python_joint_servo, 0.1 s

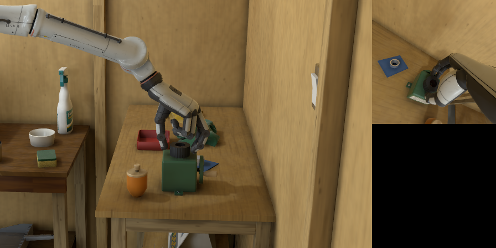R joints -5 13 97 -32 43 23, 712 26 128, 0 1 -100, 96 -29 0, 65, tips 21 23 177, 34 109 178, 9 109 178, -14 57 94, -30 55 84. Torso joints 369. Camera 398 -1622 726, 19 93 -30, 98 -19 3
arm.servo_j([-0.080, 0.235, 1.686, -0.554, 0.745, 0.408])
arm.gripper.move(0.065)
arm.move_thumb(0.021, 0.023, 0.177)
arm.move_index(0.034, 0.109, 0.178)
arm.move_middle(0.009, 0.109, 0.178)
arm.move_ring(-0.014, 0.057, 0.094)
arm.move_little(-0.030, 0.055, 0.084)
torso.move(0.369)

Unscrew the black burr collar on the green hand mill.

arm.servo_j([-0.139, 0.269, 1.639, -0.795, 0.911, 0.735])
arm.gripper.move(0.064)
arm.move_little(-0.030, 0.056, 0.084)
